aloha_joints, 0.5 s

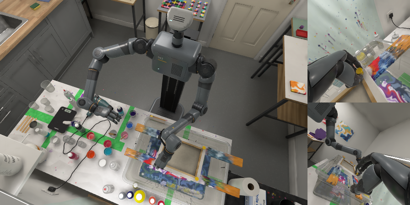R joints 41 70 -59 77 -15 72 72, 539 -202 366, 0 63 -77, 1 77 63, 55, tips 17 11 124, 27 82 125, 6 83 125, -16 82 121. L joints 24 16 -18 93 13 -68 22, 665 160 255, 8 -8 -99, -99 10 -9, 3, tips 16 -36 122, 25 -64 125, 6 -46 121, -14 -43 57. Torso joints 801. Base. Camera 804 178 1365, -42 -18 -89, -41 91 1
[0.419, 0.280, -0.311, 1.618, 0.223, -1.191, 0.383, 0.03, 0.016, -0.036, 0.122, 0.025, -0.064, 0.125, 0.006, -0.046, 0.121, -0.014, -0.043, 0.057, 0.709, 1.227, -1.030, 1.349, -0.270, 1.249, 1.253, 0.57, 0.017, 0.011, 0.124, 0.027, 0.082, 0.125, 0.006, 0.083, 0.125, -0.016, 0.082, 0.121, 0.801, 0.000, 0.000, 0.000]

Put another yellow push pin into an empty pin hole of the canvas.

[0.411, 0.278, -0.309, 1.721, 0.207, -1.286, 0.410, 0.47, 0.017, -0.019, 0.123, 0.026, -0.077, 0.124, 0.006, -0.085, 0.123, -0.013, -0.040, 0.064, 0.706, 1.230, -1.029, 1.353, -0.269, 1.248, 1.252, 0.57, 0.017, 0.011, 0.124, 0.026, 0.082, 0.125, 0.006, 0.083, 0.125, -0.016, 0.082, 0.121, 0.801, 0.000, 0.000, 0.000]
